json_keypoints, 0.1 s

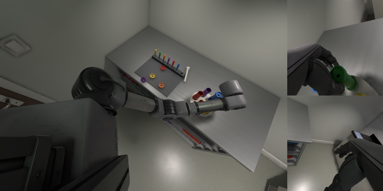R 486 -386 1226, 0 0 -100, 100 0 0, 96, tips 15 -12 123, 26 105 124, 5 106 125, -16 106 122, -40 102 103. L 714 193 1005, 0 -1 -100, -100 4 0, 41, tips 15 -18 124, 23 -75 126, 5 -74 125, -12 -42 57, -28 -39 53. Base. Head 81 66. Camera 169 59 1617, 6 40 -91, 99 -15 0
{"right": {"points": [486.0, -386.1, 1346.3, 428.1, -386.0, 1226.2, 544.1, -386.0, 1226.3], "thumb": [15.0, -12.1, 123.1], "index": [25.9, 105.4, 124.4], "middle": [5.0, 106.3, 125.3], "ring": [-16.1, 106.2, 121.7], "little": [-39.7, 102.0, 103.2]}, "left": {"points": [714.2, 193.8, 1124.8, 683.9, 194.0, 1004.7, 744.7, 191.7, 1004.8], "thumb": [14.6, -18.3, 124.3], "index": [23.0, -74.6, 125.6], "middle": [5.0, -73.6, 125.3], "ring": [-11.7, -42.0, 57.4], "little": [-27.6, -39.5, 52.7]}, "base": [0.0, 0.0, 0.000], "head": [1.422, 1.153]}

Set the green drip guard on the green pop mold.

{"right": {"points": [485.9, -386.1, 1346.2, 427.9, -386.0, 1226.1, 543.9, -386.1, 1226.2]}, "left": {"points": [713.9, 194.4, 1118.8, 691.4, 193.6, 998.7, 737.2, 191.9, 998.9], "thumb": [15.7, -33.9, 121.3], "index": [22.0, -65.7, 123.6], "middle": [5.0, -65.8, 123.3], "ring": [-11.6, -42.8, 56.6], "little": [-27.5, -40.3, 51.3]}}
